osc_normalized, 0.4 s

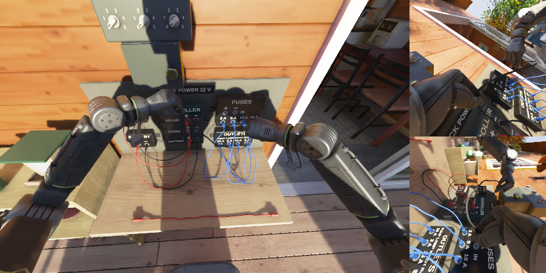R 500 -178 290, 76 7 -65, 13 96 26, 0, tips 12 34 104, 14 41 105, 5 38 53, -9 36 47, -18 35 43. L 524 44 371, 48 -49 -73, -26 72 -64, 0, tips 10 -35 104, 14 -40 105, 6 -38 53, -9 -36 47, -18 -35 43. Base. Camera 134 -5 654, 70 -4 -71, -6 -100 0

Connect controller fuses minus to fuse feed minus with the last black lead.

[-0.033, 0.028, -0.034, 0.015, 0.015, -0.014, 1.00, 0.000, 0.000, 0.000, 0.000, 0.000, 0.000, 0.000, 0.000, 0.000, 0.000, 0.000, 0.000, 0.000, 0.000, 0.000, -0.087, 0.049, 0.009, 0.001, 0.016, -0.014, 0.99, 0.000, 0.000, 0.000, 0.000, 0.000, 0.000, 0.000, 0.000, 0.000, 0.000, 0.000, 0.000, 0.000, 0.000, 0.000, 0.000, 0.000, 0.000]
